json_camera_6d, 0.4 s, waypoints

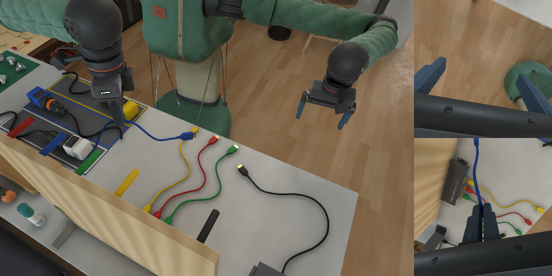R -189 -42 605, -3 72 70, -17 -69 70, 4. L 333 -55 832, 0 61 79, -94 -27 21, 110. Camera 743, 0 -61 -79
{"right": {"position": [-0.189, -0.042, 0.605], "rotation": [-0.986, 0.097, -0.137, -0.165, -0.692, 0.703], "gripper": 0.004}, "left": {"position": [0.333, -0.055, 0.832], "rotation": [-0.345, 0.741, -0.576, -0.939, -0.274, 0.209], "gripper": 0.110}}

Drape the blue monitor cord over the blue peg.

{"right": {"position": [-0.206, -0.055, 0.558], "rotation": [-0.990, -0.127, 0.059, 0.130, -0.675, 0.726], "gripper": 0.000}, "left": {"position": [0.333, -0.056, 0.832], "rotation": [-0.345, 0.740, -0.577, -0.939, -0.274, 0.210], "gripper": 0.110}}
